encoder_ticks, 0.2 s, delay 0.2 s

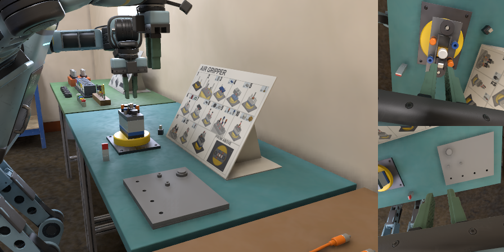R joints 147 65 -102 106 109 -103 32, 442 -365 306, 0 1 -100, 16 -99 -1, 23. L joints 115 0 -84 92 -89 96 8, 410 -82 179, 1 0 -100, 99 12 1, 15. Torso joints 432. Base. Camera 298 -1175 381, 26 92 -28, 96 -28 -1
3720,2787,884,3249,3283,876,2415,23,3355,2052,1089,3095,1034,3139,2144,15,432,0,0,2048

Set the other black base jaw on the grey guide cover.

3720,2787,885,3249,3283,876,2415,23,3365,2081,1104,3087,1042,3152,1916,15,432,0,0,2048
